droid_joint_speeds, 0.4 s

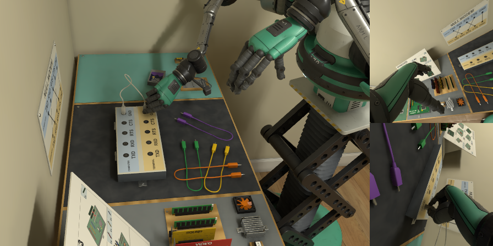R joints 86 66 -112 117 1 -38 28, 538 -234 875, 65 -40 -64, 52 86 -1, 0, tips 12 41 122, 15 61 126, 7 45 63, -10 43 56, -22 42 50. L joints 98 52 -51 120 77 -108 59, 427 171 1216, 0 0 -100, -100 0 0, 96, tips 15 12 123, 21 -106 124, 4 -106 125, -13 -107 122, -28 -104 102. Torso joints 274. Base. Camera 842 733 1629, -33 -71 -63, -93 37 7

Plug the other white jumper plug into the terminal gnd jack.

[0.02, 0.00, 0.00, 0.01, 0.03, -0.01, -0.02, 1.00, -0.012, -0.035, 0.026, -0.014, 0.051, 0.044, 0.000, 0.000, 0.000, 0.000, 0.000, 0.000, 0.000, 0.000, 0.000, 0.00, 0.00, 0.00, 0.00, 0.00, 0.00, 0.00, 0.00, 0.000, 0.000, 0.000, 0.000, 0.000, 0.000, 0.000, 0.000, 0.000, 0.000, 0.000, 0.000, 0.000, 0.000, 0.000, 0.000, 0.000, 0.000, 0.000]
